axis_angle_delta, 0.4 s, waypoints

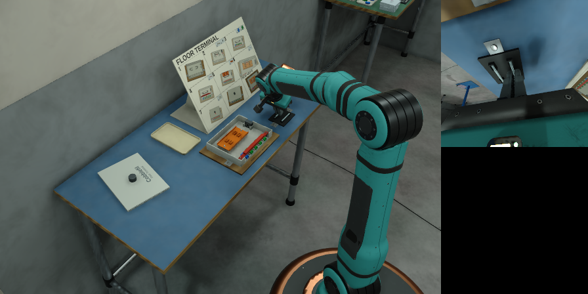R 551 -415 21, -3 -42 -91, 100 -6 0, 3. Camera 47 754 1010, 40 -61 -69, -83 -55 0

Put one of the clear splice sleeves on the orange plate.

position: 0.1 0.5 1.8; gripper: 0.0
